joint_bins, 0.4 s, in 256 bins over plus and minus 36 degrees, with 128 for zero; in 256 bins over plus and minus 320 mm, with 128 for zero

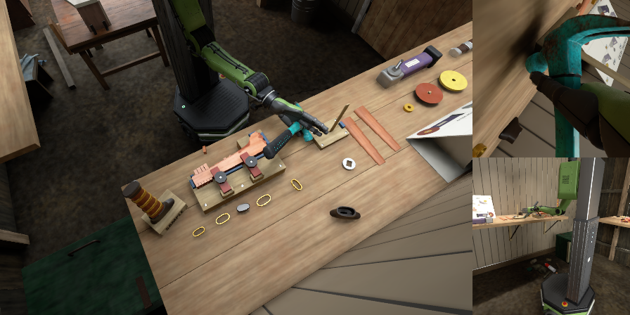R joints 27 5 69 -15 -85, 747 -257 912, 76 -64 -13, 64 77 -10, 40, tips 76 91 77, 25 140 101, 4 151 104, -17 142 102. Torso joints 708. Base. Camera 897 -672 1623, -30 31 -90, 72 70 -1

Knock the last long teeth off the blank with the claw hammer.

128 128 128 128 128 0 119 116 137 126 90 113 128 83 117 131 86 120 128 128 128 128
